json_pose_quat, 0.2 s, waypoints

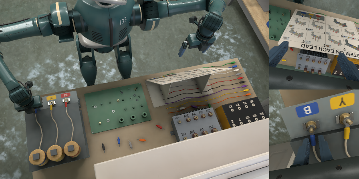R 363 -433 914, 0 1 -100, 0 100 1, 20. L 330 349 1182, 0 0 -100, 0 100 0, 110. Base. Camera 763 -141 1987, -35 20 -92, 25 96 11
{"right": {"position": [0.363, -0.433, 0.914], "rotation": [0.001, -0.002, 1.000, 0.004], "gripper": 0.020}, "left": {"position": [0.330, 0.349, 1.182], "rotation": [0.000, -0.001, 1.000, 0.000], "gripper": 0.110}, "base": [0.000, 0.000, 0.000]}

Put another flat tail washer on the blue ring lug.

{"right": {"position": [0.367, -0.415, 0.935], "rotation": [-0.001, -0.002, 1.000, 0.004], "gripper": 0.026}, "left": {"position": [0.329, 0.349, 1.182]}}
